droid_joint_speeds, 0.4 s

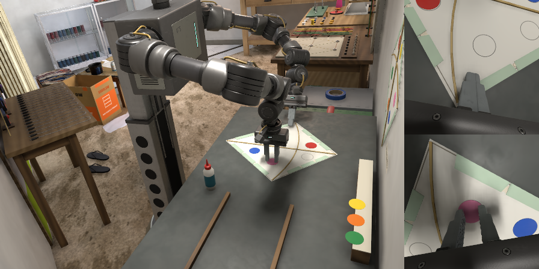R joints 82 16 -113 100 -67 -11 86, 457 -128 18, -1 0 -100, -100 7 1, 22. L joints 69 39 -99 95 -42 6 47, 487 142 16, -3 -58 -82, -100 6 0, 0. Torso joints 756. Base. Camera 651 -1077 713, -38 78 -50, 92 36 -14

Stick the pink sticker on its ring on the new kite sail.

[-0.03, -0.01, -0.01, -0.05, 0.02, -0.01, -0.04, 0.80, 0.00, 0.00, 0.00, -0.01, 0.00, 0.01, 0.00, 1.00, 0.000, 0.000, 0.000, 0.000]
